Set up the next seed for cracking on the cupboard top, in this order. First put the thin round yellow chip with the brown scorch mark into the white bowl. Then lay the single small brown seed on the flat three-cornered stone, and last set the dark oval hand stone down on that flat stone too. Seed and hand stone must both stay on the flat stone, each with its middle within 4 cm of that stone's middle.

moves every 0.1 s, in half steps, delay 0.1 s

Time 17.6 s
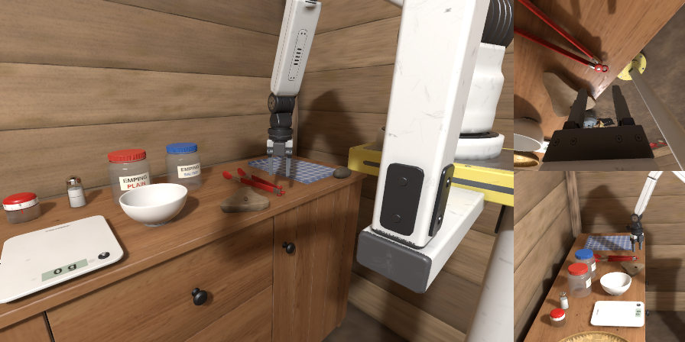C516 R521553425500600500597500478037

R585494566500536500500
R585494566500536500505
R585494566501536499500
R586494565501536499505
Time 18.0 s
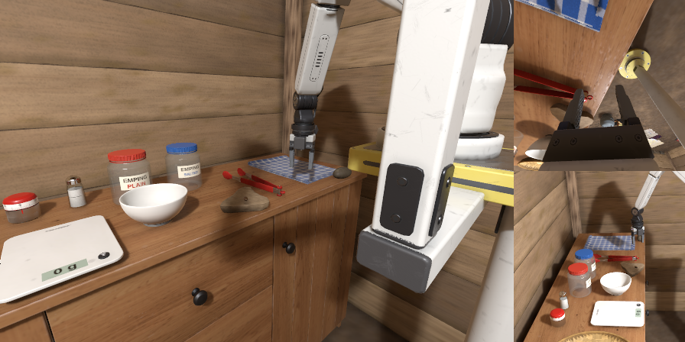C516 R539551439499600500588500453047

R586494565500534500500
R585494566500534500505
R586494568500532500500
R586496565499530499505
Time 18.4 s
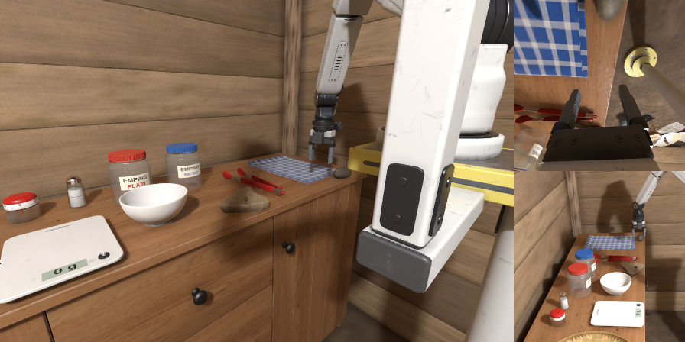C516 R557550453499600500573500432057

R582496563499530499500
R572502556501526499500
R559514544501518499500
R538526530500512500500
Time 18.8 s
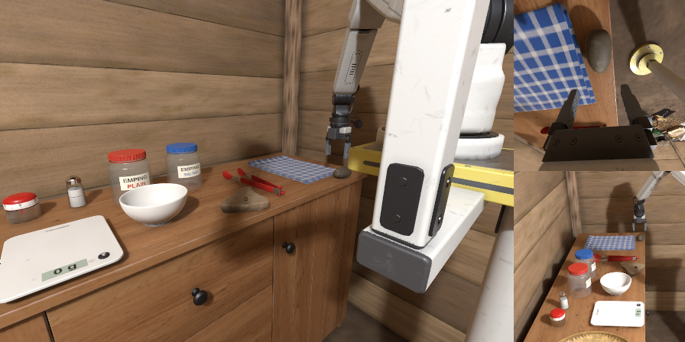C516 R574550466500600500558500419062

R518534516
R504528504
R500514500
hold
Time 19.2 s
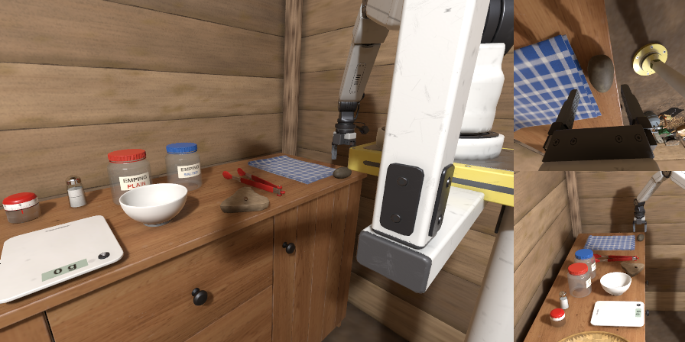C516 R578556468500600499555500416062

R500500500
hold
R501508499
R501522499
R503536497
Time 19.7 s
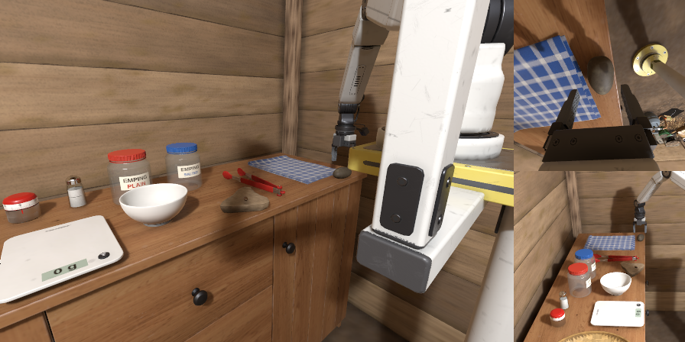C516 R578557468500600500555500416062

R500542497
R500538497
R500532500
R500522500
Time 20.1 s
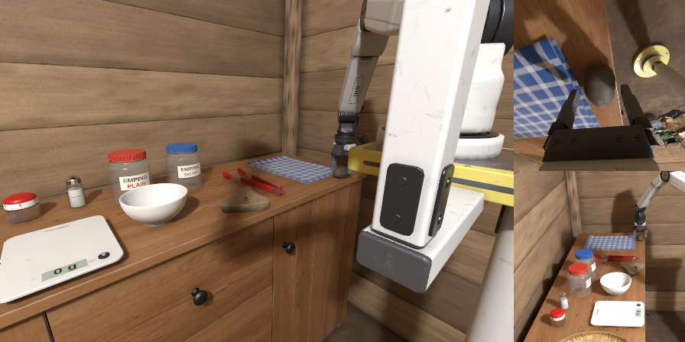C516 R578566468500600499555500416062

R500510500
hold
hold
hold
R500500500500500500460
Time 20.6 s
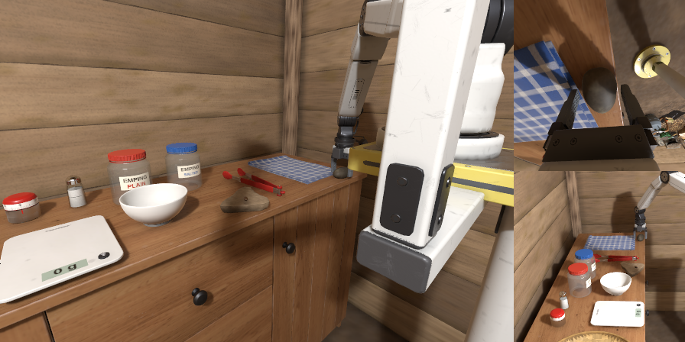C516 R578567468500600500555500416062

R500500500500500500460
R500500500500500500460
R500500500500500500490
R499488499500500500490
R499466499500500500490
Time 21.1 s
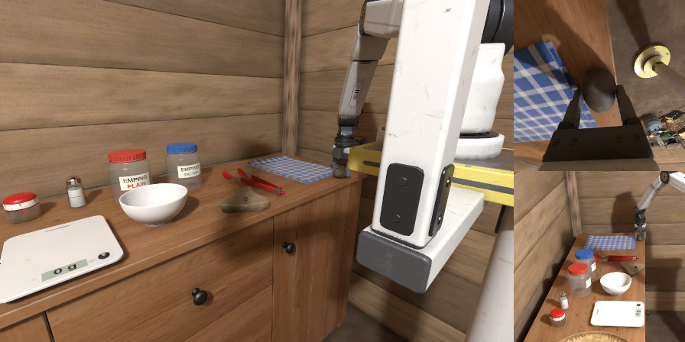C516 R578567468500600499555500416048

R485444492501498499500
R461434478500494500500
R435446462500492500500
R417470451500492500500
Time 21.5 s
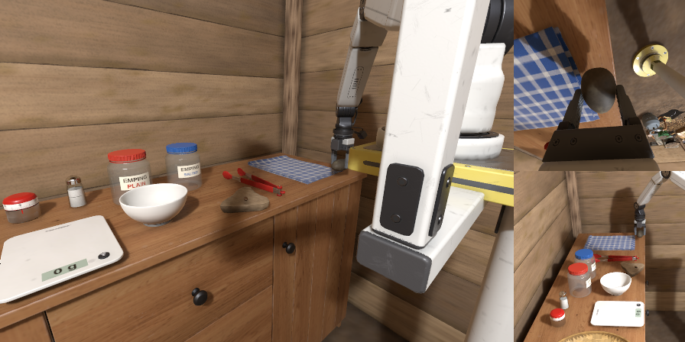C516 R573556465500600500557500418048

R408488443500490500500
R405494440500490500500
R404494442500490500500
R404494442499488501500
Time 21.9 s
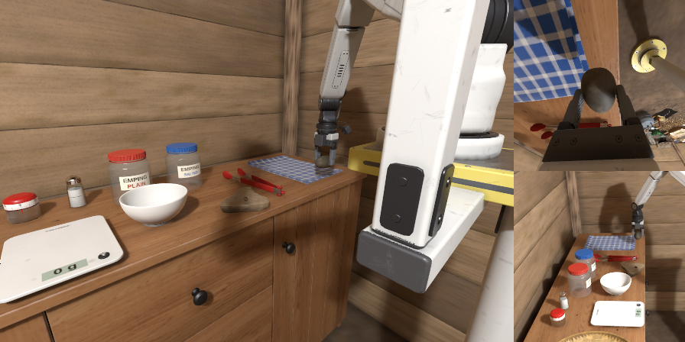C516 R553553452500600500563500422048

R405492440499488501500
R405494440500488500500
R405494443500488500500
R405494443500490500500
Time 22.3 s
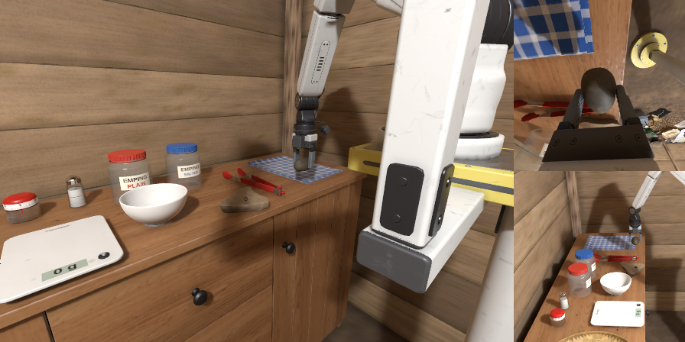C516 R533552440500600500570500428048

R407494442500490500500
R405494440499488501500
R404492442499488501500
R404492442500490500500
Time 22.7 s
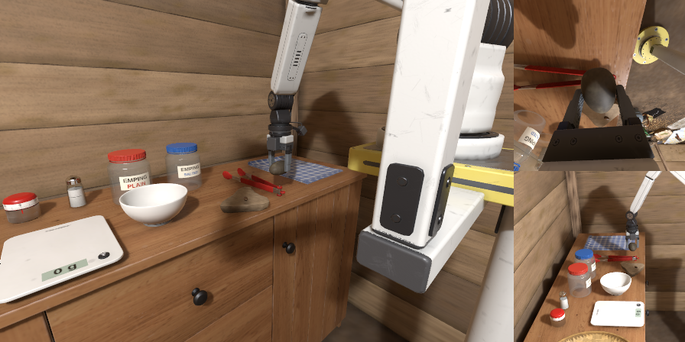C516 R512551427500600500575499434048

R409500445501492501500
R419512449501492501500
R440528460499494501500
R464542478
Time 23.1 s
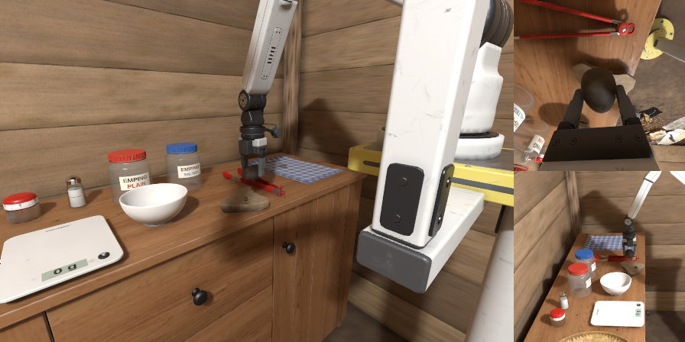C516 R494552416500600500579500439048

R485544492
R494534497
R500520500
hold
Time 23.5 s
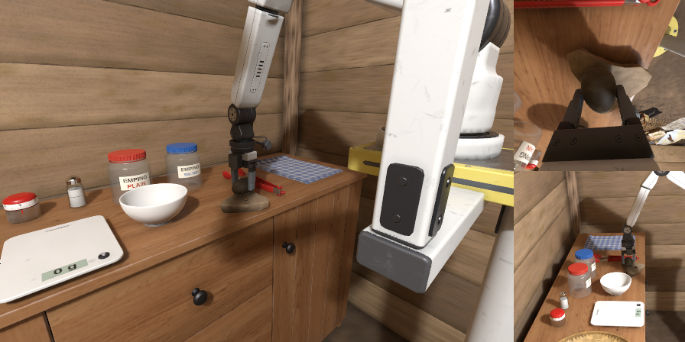C516 R490561414500600500580500439048

hold
R500498500
hold
R500500500501500499510
hold
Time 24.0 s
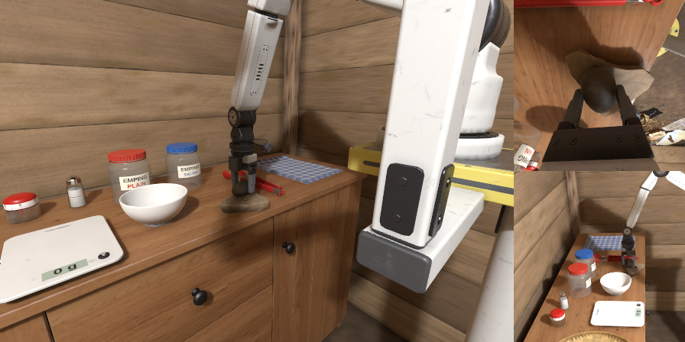C516 R491561414500600500580500439048

R500500500500500500500
hold
R500490500
R500472500
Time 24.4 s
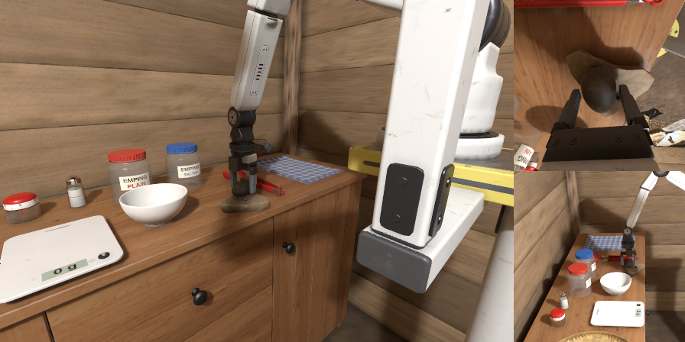C516 R491560414500600500580500440058

R501452499
R501434499
R506424492500500500505
R511420485
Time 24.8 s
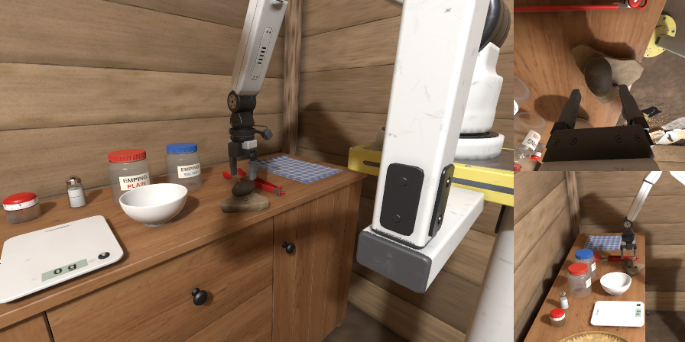C516 R491550414500600500580500439058

R517424480499500499506
R520436477
R518450478
R514460482
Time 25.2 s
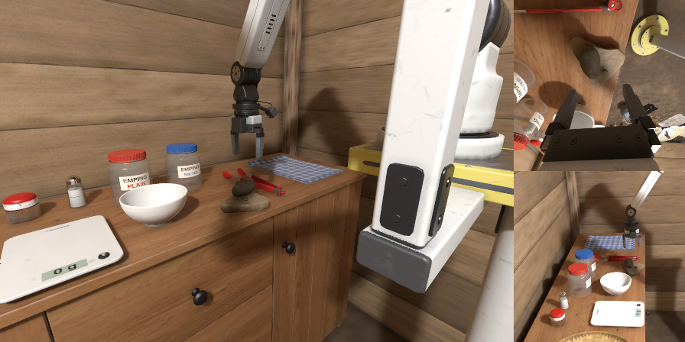C516 R495533409500600500580500439068

R509474489
R506488495
hold
hold
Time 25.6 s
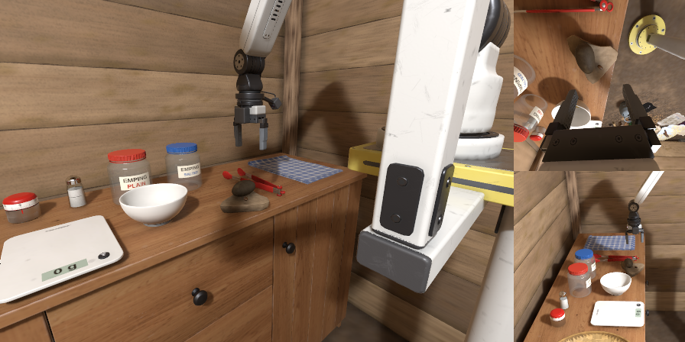C516 R496530407500600500580499439068

hold
hold
hold
hold
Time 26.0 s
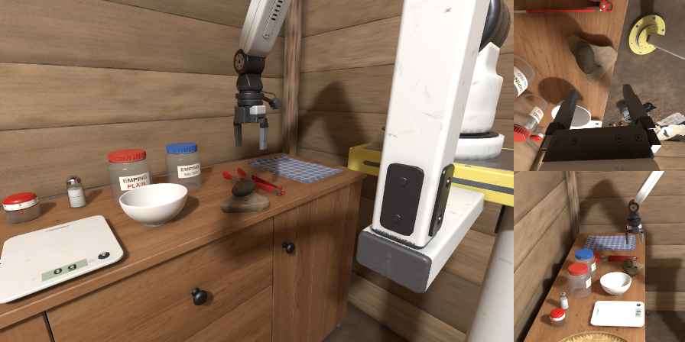C516 R496530407500600500580499439068

hold
hold
hold
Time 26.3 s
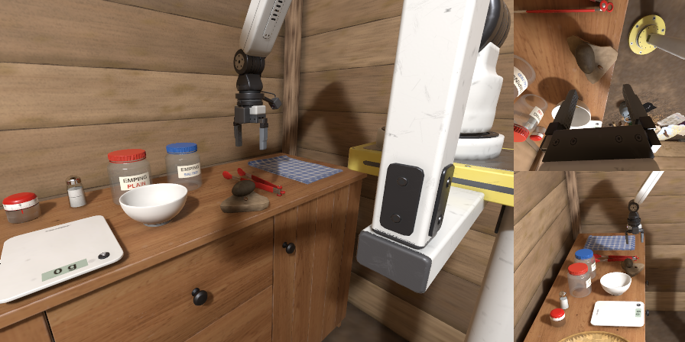C516 R496530407500600500580500439068

hold
hold
hold
hold
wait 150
done
